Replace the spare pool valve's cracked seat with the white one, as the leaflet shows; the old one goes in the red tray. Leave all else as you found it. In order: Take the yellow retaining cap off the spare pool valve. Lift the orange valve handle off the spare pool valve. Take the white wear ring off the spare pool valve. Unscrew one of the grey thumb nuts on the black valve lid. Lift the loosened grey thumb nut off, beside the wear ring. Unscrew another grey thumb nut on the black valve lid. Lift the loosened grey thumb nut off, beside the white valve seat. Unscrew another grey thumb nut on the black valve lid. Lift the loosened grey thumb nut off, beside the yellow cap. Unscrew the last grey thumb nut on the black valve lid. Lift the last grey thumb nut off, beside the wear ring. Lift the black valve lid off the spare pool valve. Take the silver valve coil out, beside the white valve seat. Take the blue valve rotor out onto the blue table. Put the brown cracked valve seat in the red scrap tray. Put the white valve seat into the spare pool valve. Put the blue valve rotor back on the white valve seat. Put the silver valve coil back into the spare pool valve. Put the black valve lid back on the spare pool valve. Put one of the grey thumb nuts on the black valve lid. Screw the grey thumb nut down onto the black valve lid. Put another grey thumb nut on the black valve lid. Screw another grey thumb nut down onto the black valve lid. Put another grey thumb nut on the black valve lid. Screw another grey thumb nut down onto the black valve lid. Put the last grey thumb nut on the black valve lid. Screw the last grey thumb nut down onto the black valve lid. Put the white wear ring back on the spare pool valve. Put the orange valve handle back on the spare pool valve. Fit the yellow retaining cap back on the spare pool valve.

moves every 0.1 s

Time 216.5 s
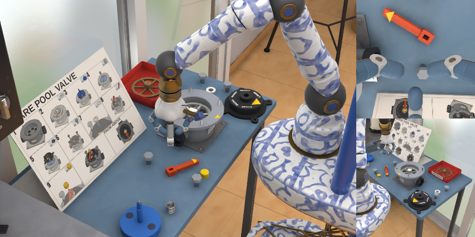C540 R493769541500600501414501450030t500477632i520512633m480511633e563664548

R481498448499501500500e485511478
R481498449500501500500
R480499448500501501500
R480500449499501501500
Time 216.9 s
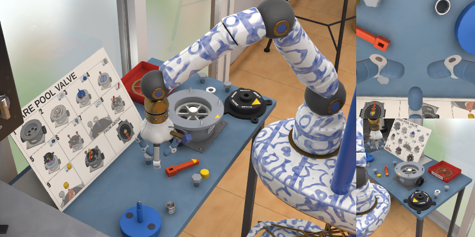C540 R485768518500600501413501451030t500477632i520512633m480511633e555670538

R481500448499501501500
R481500450
R482501453500501501500
R485502462
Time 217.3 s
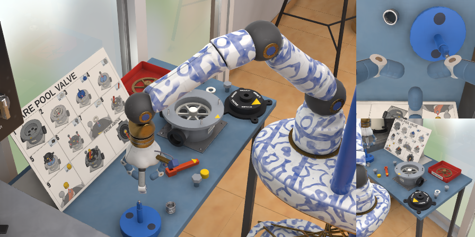C540 R477769496500600501412501453030t500477632i520512633m480511633e548680528

R490503474
R495502485499500500500
hold
hold
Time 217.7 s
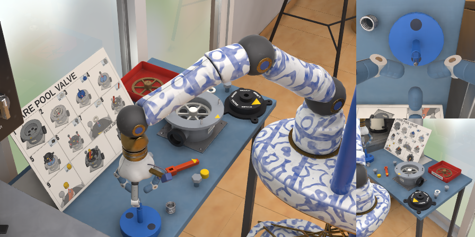C540 R475770488501600501412501453030t500477632i520512633m480511633e544685524

R500500501
hold
hold
hold
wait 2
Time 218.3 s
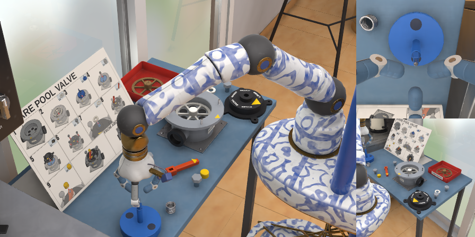C540 R475770488500600500412500453030t500477632i520512633m480511633e544685524

R500508501
R500518500
R500529500500499500500
R500536500
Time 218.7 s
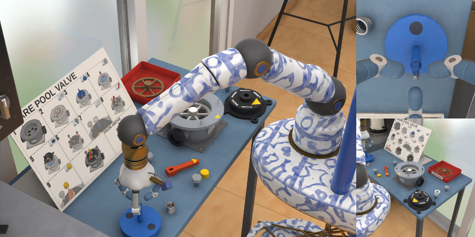C540 R475779488500600500412501452030t500477632i520512633m480511633e543687523

R500535500
R500528500t500502500i498498500m503499500
R500519501t500504500i496497500m505498500
R500512501t500504500i496497500
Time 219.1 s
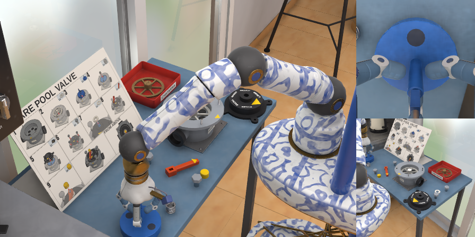C540 R475790488501600500412501452024t500480632i517510633m483510633e540691522

R500506500t500504500i495497500m504497500
Rt500503500i495498500m504497500
Rt500503500i495498500m504497500
Rt500504500i495497500m505497500
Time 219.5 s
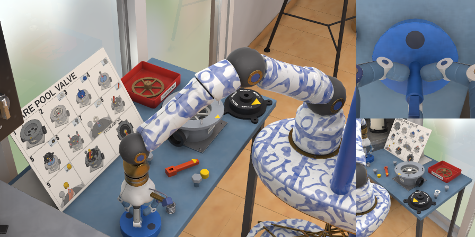C540 R475791488500600500412500452014t500484632i512507633m487507633e539692521

Rt500504500i500500499m505498499
Rt500501499i497498497m503498497
Rt500504496i492495493m507496493
Rt500506494i488493491m510494491
R500498500t500505496i491495494m508496494
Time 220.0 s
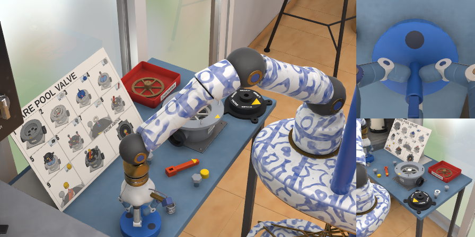C540 R475791488500600500412500452011t500485631i511507632m489506632e539692521

R500492501t500505497
R501485502
R504479508i491495494m508496495
R507476517m509495494
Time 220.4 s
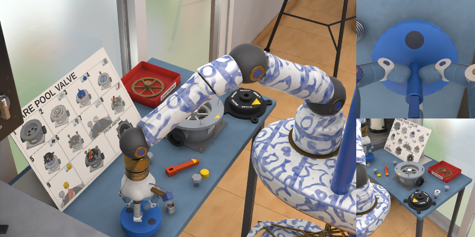C540 R475786490500600500412500452011t500485631i511507632m489506632e541689523

R510474528t500507496i489494492m510494493
R513474537t500508495i488493491m511494492
R516476543e521472521
R517479545500499500500e522474521
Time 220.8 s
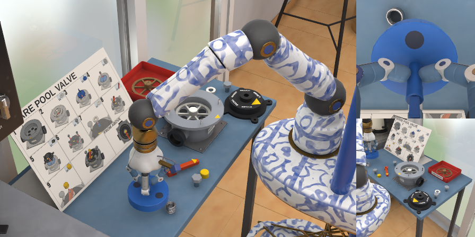C540 R480775505500600500412500452011t500485631i511507632m489506632e549677532

R518481545
R518482547
R518485547
R518486547
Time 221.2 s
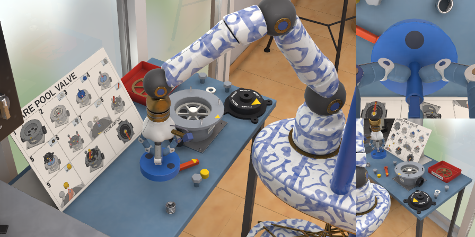C540 R488768525499600500413499451011t500485631i511507632m489506632e558667542

R518487547
R518488548
R517489548500499499500
R517490548
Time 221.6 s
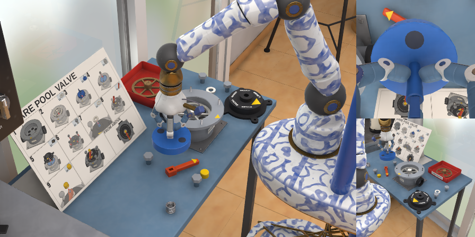C540 R495763546499600499413499451011t500485631i511507632m489506632e567662550

R518492548
R519493548
R518495549
R518497548
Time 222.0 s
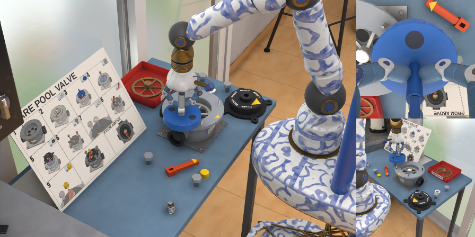C540 R502760567499600499413499451011t500485631i511507632m489506632e574659556

R518501547
R516504543
R512508533
R509512523
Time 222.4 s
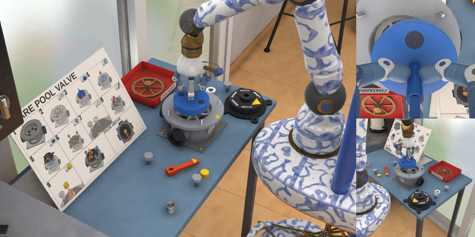C540 R509762586500600499413499451011t500485631i511507632m489506632e575659561

R505512512
R502511506
hold
R500501500
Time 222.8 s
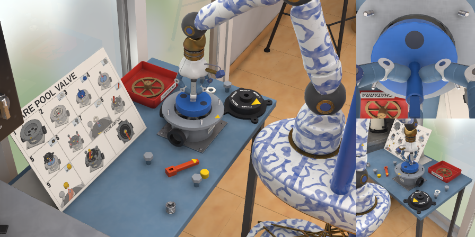C540 R510767589500600500413500450011t500485631i511507632m489506632e573660562

hold
hold
R500499500500499500500
R500500499
R499501498500499500500
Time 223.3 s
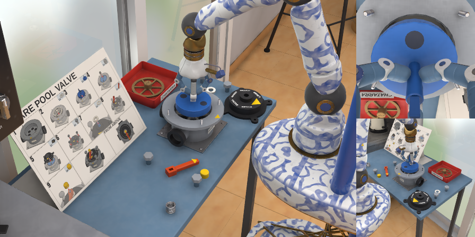C540 R510767589500600500414500450011t500485631i511507632m489506632e573660562

R499502498
R500503499
R501504500
R500505500
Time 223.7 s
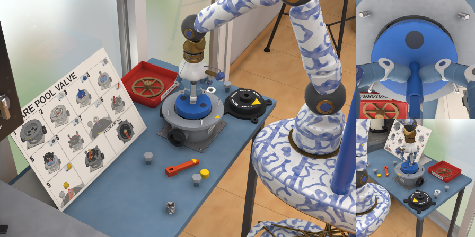C540 R510769589500600500414500449011t500485631i511507632m489506632e572660562

R500504500
R500504500i489492491m510494492
R500504500
R500504500
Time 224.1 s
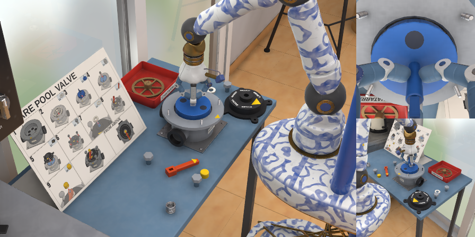C540 R510771589500600500414500449011t500485631i511506632m489506632e571661562

R500504500
R500504500
R500504500
R501505500
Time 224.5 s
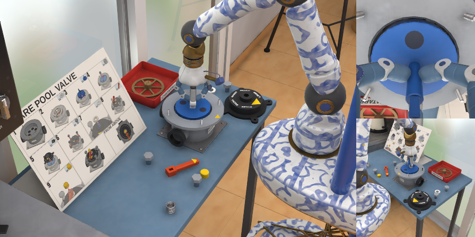C540 R510773589500600500414500449011t500485631i511506632m489506632e569661563

R501505500
R500504500
hold
hold
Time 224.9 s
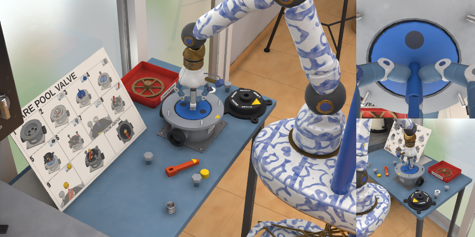C540 R510775589500600500414500449011t500485631i511506632m489506632e568661563

R500499500
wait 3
R500501500500499500500t500505497i493495495m506496496
Rt500501499i499499499m501499499
R500501500500499500500t500499500i501500500m499500500
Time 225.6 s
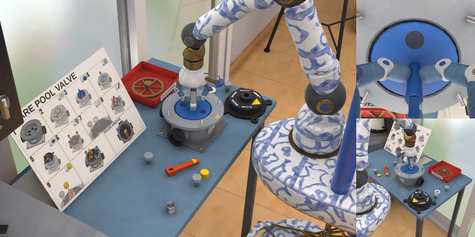C540 R510775589500600500414500448012t500484631i512507632m488506632e568661563

Rt500498500i501501500m499501500
Rt500498500i502501500m498501500
R500499500t500498500i502501500m498502500
R500492500t500494500i506504500m494504500
R501482500500501500500t500496500
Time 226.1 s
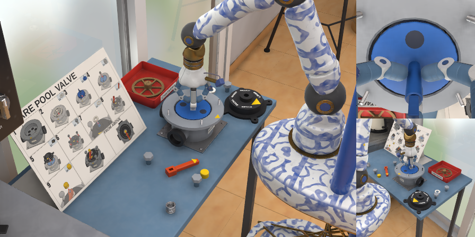C540 R510774588500600500415500448020t500480632i515509632m485508632e569661563

R501470500t500498501m496503501
R500462500t500499501i503501501m497502501
R500464500t500494501i507503501m493504501
R500473499t500494500
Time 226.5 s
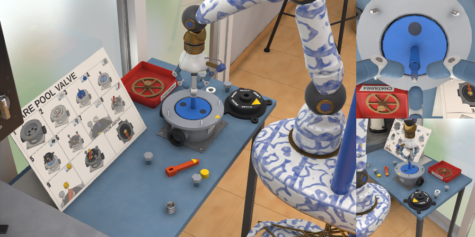C540 R510760588499600500414499449031t500476633i520512633m480512633e577658561

R498483495
R497492488
R495500476
R493506465
